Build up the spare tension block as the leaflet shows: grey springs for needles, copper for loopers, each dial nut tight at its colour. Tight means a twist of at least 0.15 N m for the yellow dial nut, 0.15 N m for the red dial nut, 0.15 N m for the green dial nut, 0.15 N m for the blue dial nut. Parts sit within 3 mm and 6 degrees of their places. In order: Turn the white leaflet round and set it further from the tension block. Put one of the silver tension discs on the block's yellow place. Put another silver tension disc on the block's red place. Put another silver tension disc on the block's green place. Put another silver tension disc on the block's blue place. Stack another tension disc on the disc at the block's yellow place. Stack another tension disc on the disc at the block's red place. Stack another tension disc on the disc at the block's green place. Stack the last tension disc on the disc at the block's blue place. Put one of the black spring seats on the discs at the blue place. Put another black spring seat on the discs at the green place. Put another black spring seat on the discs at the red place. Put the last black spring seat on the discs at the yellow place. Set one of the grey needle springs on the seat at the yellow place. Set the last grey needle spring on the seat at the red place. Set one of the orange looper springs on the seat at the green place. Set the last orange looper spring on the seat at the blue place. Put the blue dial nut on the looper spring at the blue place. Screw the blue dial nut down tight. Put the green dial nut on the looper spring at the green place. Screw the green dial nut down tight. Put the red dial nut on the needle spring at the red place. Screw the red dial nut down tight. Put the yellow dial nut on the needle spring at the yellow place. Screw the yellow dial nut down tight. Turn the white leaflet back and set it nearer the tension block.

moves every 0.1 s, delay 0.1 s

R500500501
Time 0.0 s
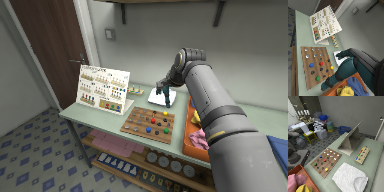C534 R522571356500600500474500597080t513490603i520589604m505590605e534552258

hold
Ri501500500
Rm501500500
Ri502500500m502500500
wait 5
R501498501
R501492501e500492500
R500483501e500483500
R500474501e500475500
R500467501e500472502
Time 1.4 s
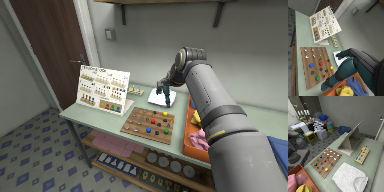C534 R522571356500600500474500597080t513490603i520589604m505590605e534552258

R500467501e500472502
R501469501e500472501
R501472501e500472500
R501472500e500472500
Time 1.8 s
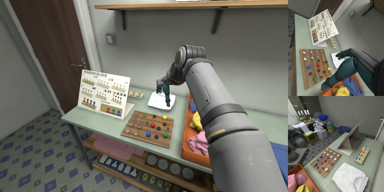C534 R522569356500600500474500597080t513490603i520589604m505590605e534552259

R500472501e500472500
R500473501e500472500
R500476501e500472499
R500482501e500476497
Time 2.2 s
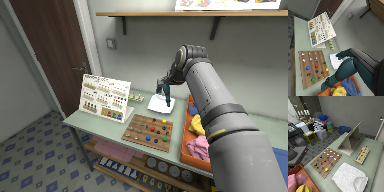C534 R522569356500600500474500597080t513490603i520589604m505590605e534552259

hold
hold
hold
hold
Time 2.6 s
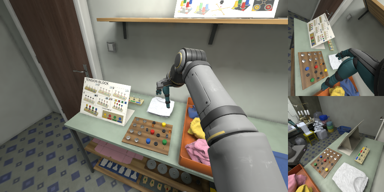C534 R522571356500600500474500597080t513490603i520589604m505590605e534552258

R499505507498501500500t500503501i500494501m500496500
R497511514496502499500t500509501i500488501m500491500
R494518522492503498500t500511501i500486501m500488500
R493524529488504498500t500512500i500489500m500488500
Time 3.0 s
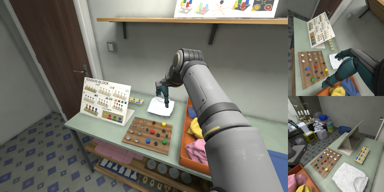C534 R522572357500600498475502597078t513493604i520582606m505585605e534551260

R491529534485506497500t500511500i500489500m500488500
R491533539483507497500t500511500i500495500m500488500
R490534539483507496500t500505500i500496500m500495500
R490532537485507497500t500504500i500497500m500496500
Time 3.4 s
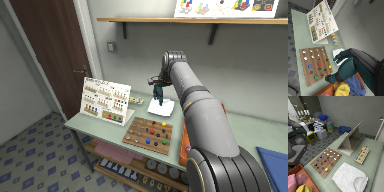C534 R519582368503598480482520596046t513509605i520568606m505568605e531551275

R493522526t500501500i500499500
R496512514495503499500t500510499i500495499m500494499
Rt500500499i500499500m500499500
Rt500507499i500496499m500497499
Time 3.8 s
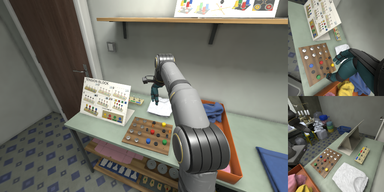C534 R517589376504595469488531594037t513515604i520564605m505564605e529553290

Rt500498500i500501500m500502500
hold
hold
Ri500501500
R501499501
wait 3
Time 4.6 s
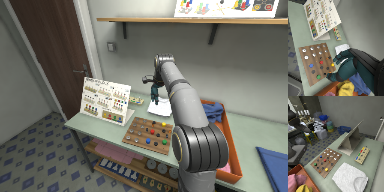C534 R517589376504595469488531594039t513513604i520565605m505566605e528554290

R501499500
B501503499
B503508496
B506514492
B509520489
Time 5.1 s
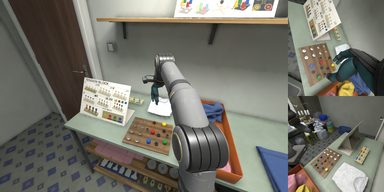C534 R517589376504595469488531594039t513513604i520565605m505566605e529554290

B512525487
B514531484
B516536481
B518541478
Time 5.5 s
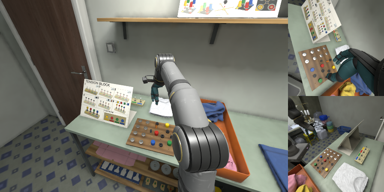C534 R517589376504595469488531594039t513513604i520565605m505566605e530554290

B521546476
B523550474
B525554472
B527557469
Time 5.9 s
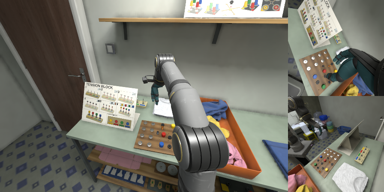C534 R517589376504595469488531594039t513513604i520565605m505566605e528554290

B528560468
B529563467
R500500501 B530566465
B531567464
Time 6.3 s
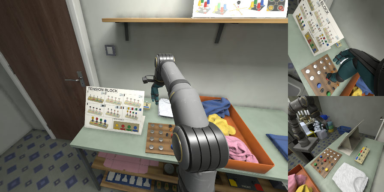C534 R517589376504595469488531594039t513513604i520565605m505566605e532554290

B532568464
B533569464
B533569463
B532569463
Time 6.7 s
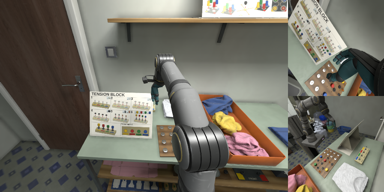C534 R517589376504595469488531594039t513513604i520565605m505566605e528554291

B532568464
B531566465
B530564466
B529563467
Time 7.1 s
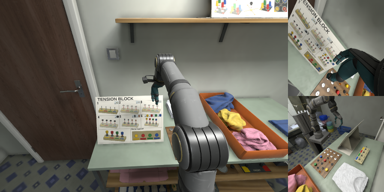C534 R517589376504595469488531594039t513513604i520565605m505566605e532554290

B528560468
B526557469
B525553472
B523549474
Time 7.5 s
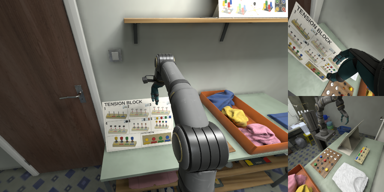C534 R517589376504595469488531594039t513513604i520565605m505566605e531554290

B520545476
B518540479
B516535482
B513530484
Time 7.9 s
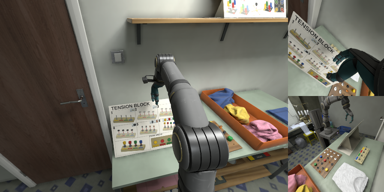C534 R517589376504595469488531594039t513513604i520565605m505566605e531554290

B511524487
B508518490
B506513493
B503507496
